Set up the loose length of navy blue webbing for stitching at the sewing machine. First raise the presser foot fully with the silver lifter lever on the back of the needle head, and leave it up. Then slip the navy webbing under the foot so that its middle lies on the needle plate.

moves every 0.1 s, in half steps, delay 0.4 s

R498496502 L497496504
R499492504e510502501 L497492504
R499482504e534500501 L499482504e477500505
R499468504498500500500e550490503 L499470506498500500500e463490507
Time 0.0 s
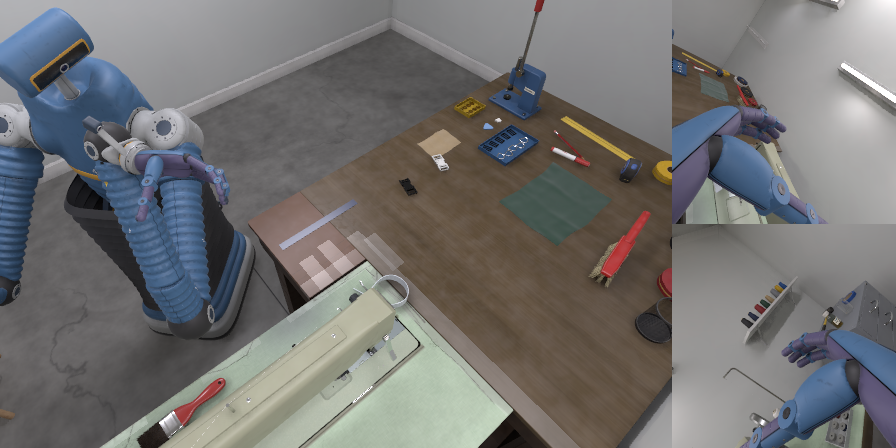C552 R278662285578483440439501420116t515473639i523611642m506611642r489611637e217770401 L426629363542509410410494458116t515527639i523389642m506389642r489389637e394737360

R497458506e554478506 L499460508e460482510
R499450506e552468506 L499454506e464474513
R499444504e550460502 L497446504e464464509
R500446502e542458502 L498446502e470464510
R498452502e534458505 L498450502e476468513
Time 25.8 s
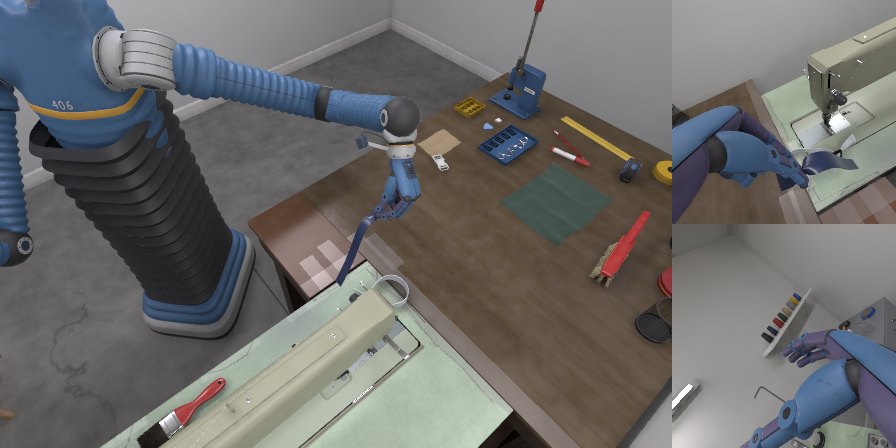C552 R278611285578483440439501420116t515473639i523611642m506611642r489612637e256721406 L520687398458590486441484579000t515476645i516463640m506462570r491464558e482693523

L552536439e522466447
L549556473
L553566510
L559564535
R497496504 L565560550
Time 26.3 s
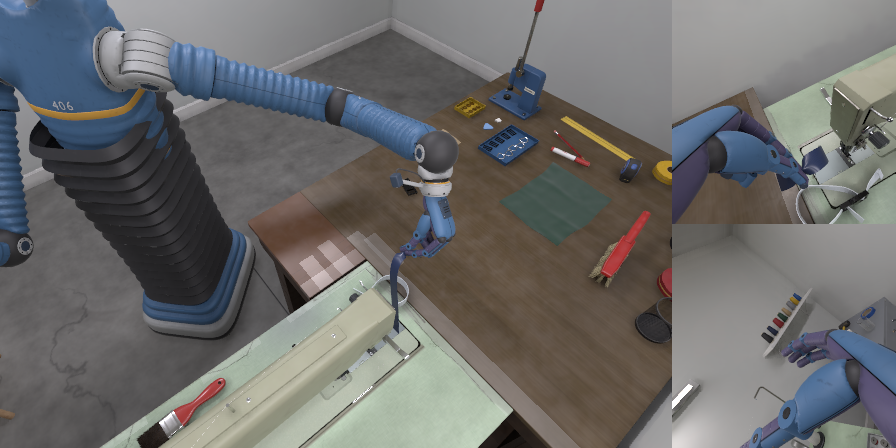C552 R278611285578483440439501420116t515473639i523611642m506611642r489612637e256721406 L535690373456589488441482579000t515476645i516463640m506462570r491464558e493681502

L568556557
L566562557496498497500e491518509
L563568554494500497500e491518507
L555576549495500495500
L548580542495500495500
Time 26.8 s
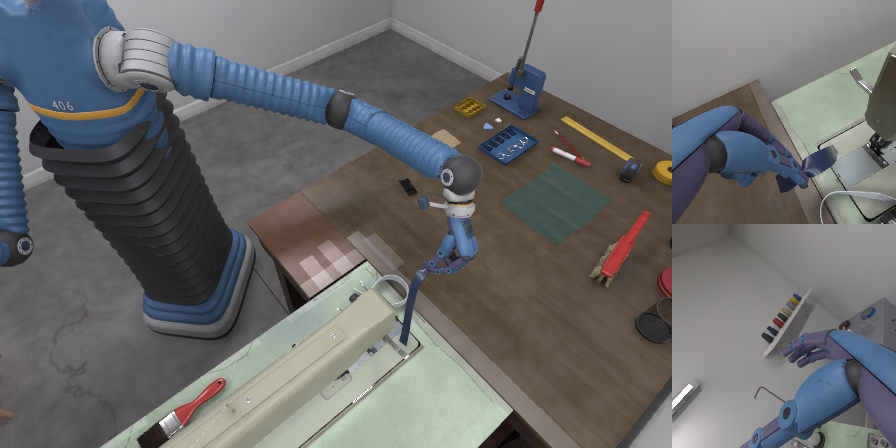C552 R278611286578483440439501420116t515473639i523611642m506611642r489612637e256721407 L551706374457589488441482579000t515476645i516463640m506462570r491464558e493682500

R495496503 L537584534495500495500
L526586526495498493500t503465496
L508584513495498493500
L492570499493500495500e481534493
R498496502 L474548486493500495500
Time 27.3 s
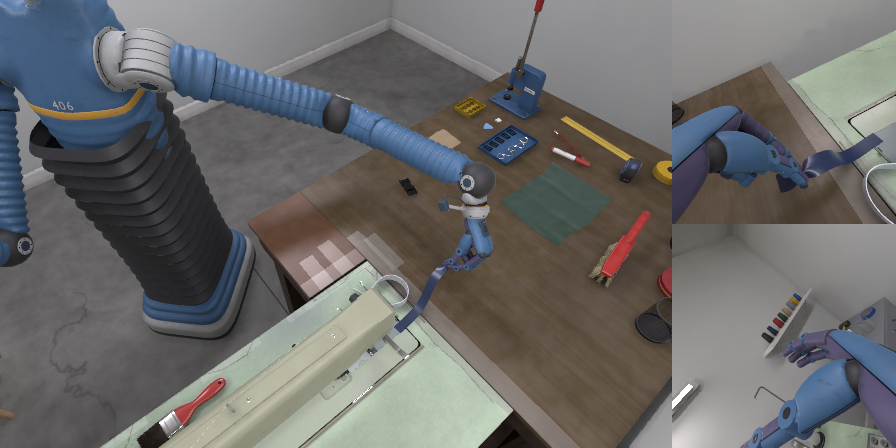C552 R278611285578483440439501420116t515473639i523611642m506611642r489612637e256721406 L567726387458590484441486579000t514476645i516463640m506462570r491464558e490688502

L466528481495500495500
L474512486
R497498504
hold
hold
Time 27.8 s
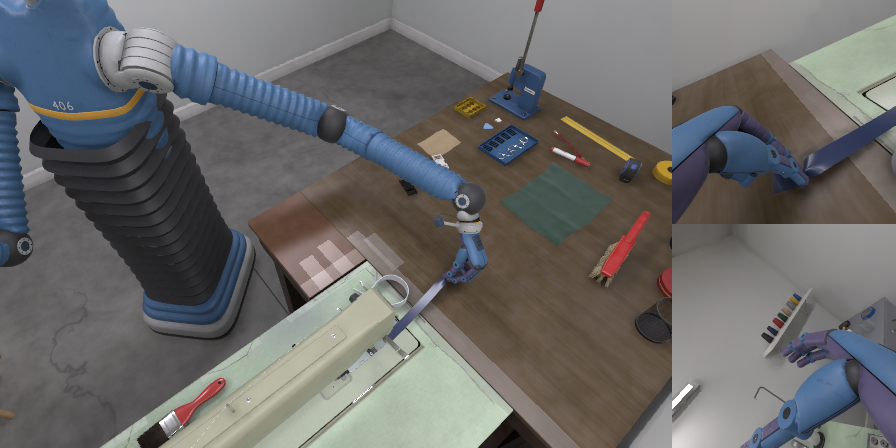C552 R278611285578483440439501420116t515473639i523611642m506611642r489612637e256721406 L569747388462590479440493580000t514476645i516463640m506462570r491464558e485697502

hold
hold
L498494502
L498492502
hold
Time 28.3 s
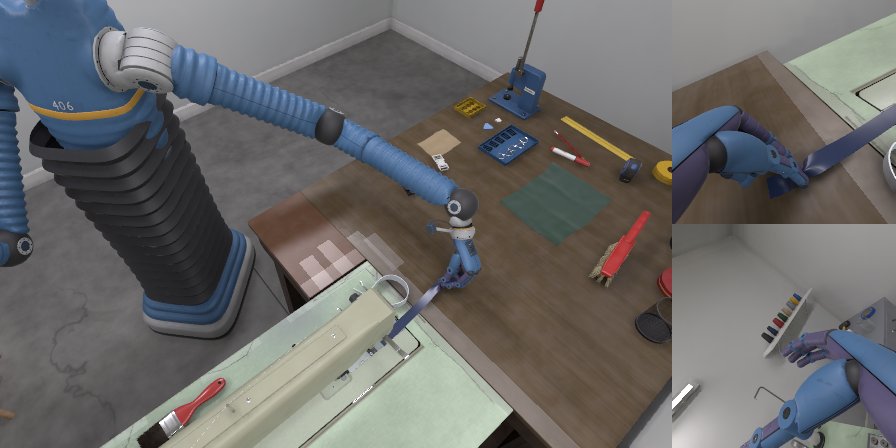C552 R278611285578483440439501420116t515473639i523611642m506611642r489612637e256721406 L566749386463591478440495580000t514476645i516463640m506462570r491464558e483699502

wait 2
L479494489500504500500
L459494476500508500500
L450496468500510500500
L450496468498508500500
L450494466498504500500
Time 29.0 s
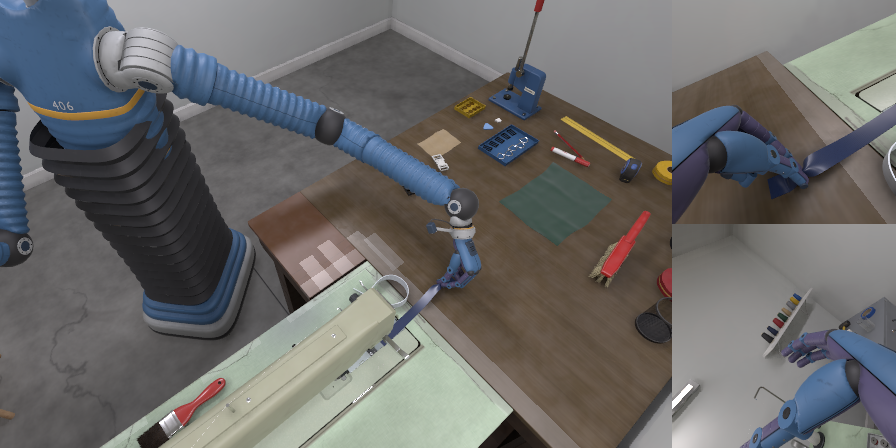C552 R278611285578483440439501420116t515473639i523611642m506611642r489612637e256721406 L565748386463591479440495580000t514476645i516463640m506462570r491464558e483699502

L448496466
L448496466
L448496466
L448496466
L448496466
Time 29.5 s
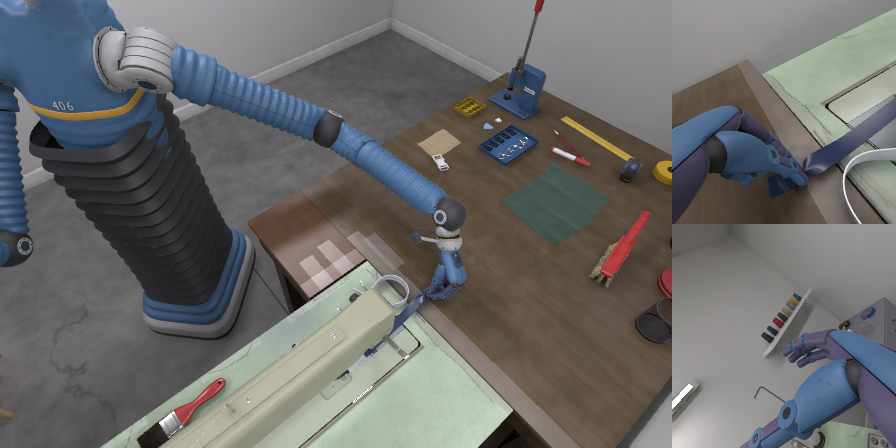C552 R278611285578483440439501420116t515473639i523611642m506611642r489612637e256721406 L553748377462591481445495584000t514476645i516463640m506462570r491464558e482701502

L451496464
L451496464e500502486
L456496471
L465496479
L469498479
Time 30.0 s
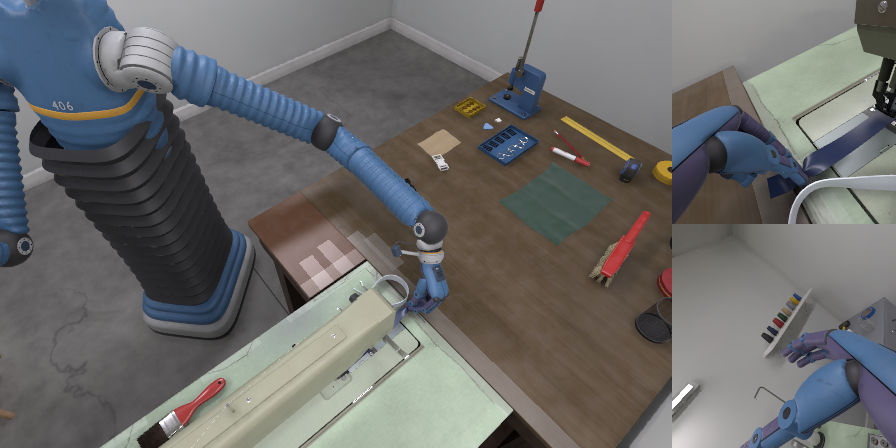C552 R278611285578483440439501420116t515473639i523611642m506611642r489612637e256721406 L540749367462591481445495584000t514476645i516463640m506462570r491464558e480704501

L474500482
L483500491
L492496499
hold
hold
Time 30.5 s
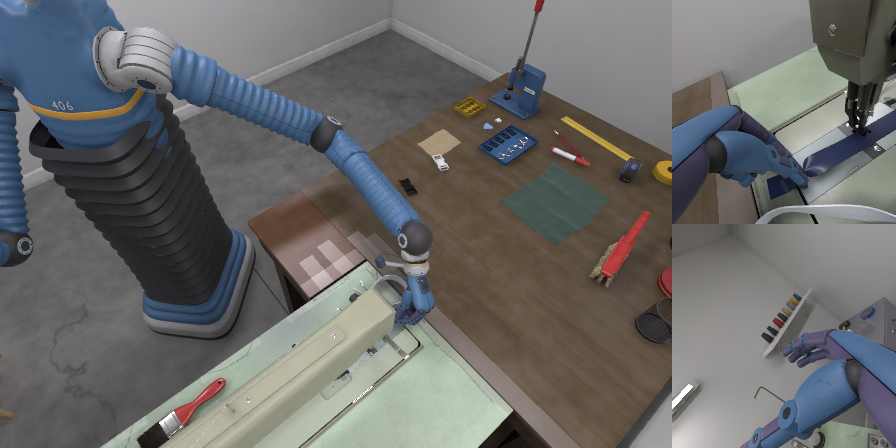C552 R278611285578483440439501420116t515473639i523611642m506611642r489612637e256721407 L530749360462591481445495584000t514476645i516463640m506462570r491464558e480704499

hold
Lt503468497i505521486m501501498r500501501
Lt501482499i501503495m501501501r500503505
Lt501498500i499482502m500503507r500501508
Lt501504499i498475502m500502506r500503510
Lt499508499i499477502r500502508
Lt499505499i500489501m500500503r500502504
hold
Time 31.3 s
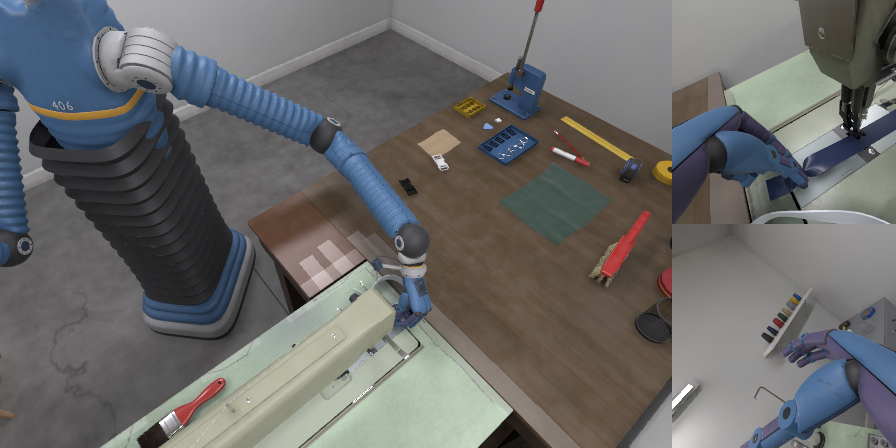C552 R278611285578483440439501420116t515473639i523611642m506611642r489612637e256721406 L529749359462591481445495584000t514476645i516462640m506462570r491465560e480705498

Lt499501500i500502500m500500503
hold
hold
hold
hold
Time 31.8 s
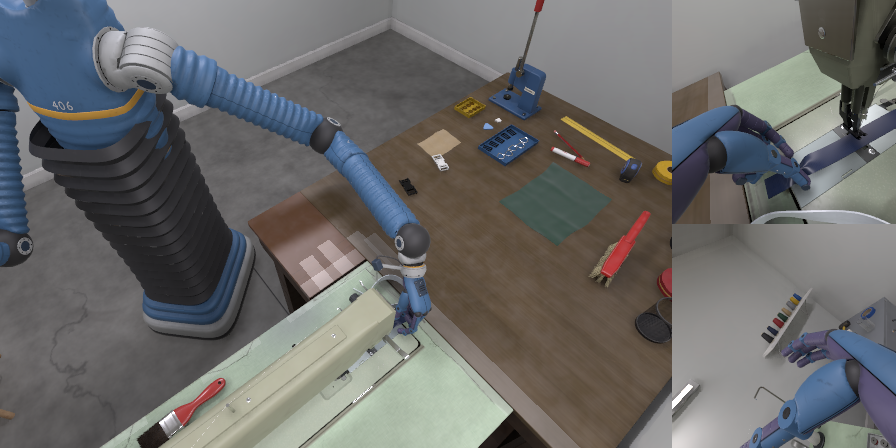C552 R278611285578483440439501420116t515473639i523611642m506611642r489612637e256721406 L529749359462590481445495584015t516480644i515437642m506463575r491468570e480705498

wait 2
L499484504
L503466507
L507450509
L510446512498500502500
L521442519495498507500
L536438530490496513500
L547430539485496516500
